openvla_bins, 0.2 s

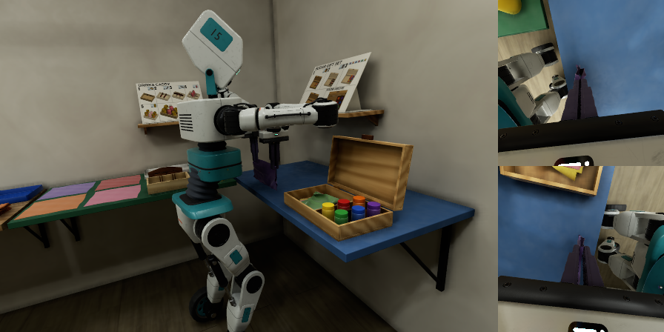R 120 1 1199, 5 96 28, -92 15 -36, 9. L 35 -41 1401, 9 98 18, 92 -15 35, 2. Base. Camera 1234, -8 -97 -23

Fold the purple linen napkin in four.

128 128 128 128 128 128 9 128 128 128 128 128 128 0 128 128 128
